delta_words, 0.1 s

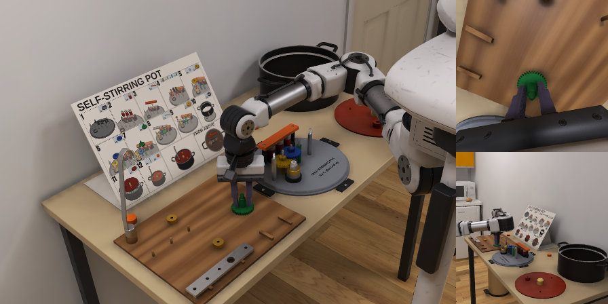R -9 801 1011, 0 100 0, -100 0 5, 22. Base. Camera 835, -3 54 84, 100 6 0

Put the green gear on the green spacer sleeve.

R right 0 close 14 B500500500
